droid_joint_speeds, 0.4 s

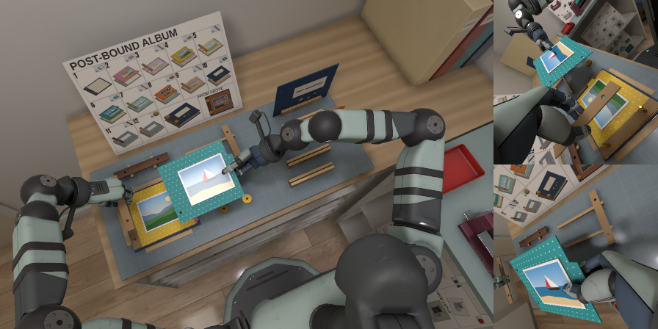R joints 105 39 94 115 50 -14 68, 441 43 165, -13 97 -18, 39 -12 -91, 0, tips 13 33 104, 17 46 105, 3 45 106, -11 47 103. L joints 150 39 4 87 -1 -69 -104, 479 312 132, 0 0 -100, 0 100 0, 17, tips 11 -25 104, 19 -54 105, 5 -54 105, -8 -36 48. Torso joints 637. Base. Camera 154 119 952, 33 -15 -93, -40 -92 1

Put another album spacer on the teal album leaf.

[-0.18, -0.80, -0.11, -0.81, 0.03, -0.26, 0.30, 1.00, 0.000, 0.000, 0.000, 0.000, 0.000, 0.000, 0.000, 0.000, 0.000, 0.000, 0.000, 0.000, 0.04, 0.01, -0.06, -0.01, 0.00, -0.03, -0.04, 0.98, 0.000, 0.000, 0.000, 0.000, 0.000, 0.000, 0.000, 0.000, 0.000, 0.000, 0.000, 0.000, -0.001, 0.000, 0.000, 0.000]
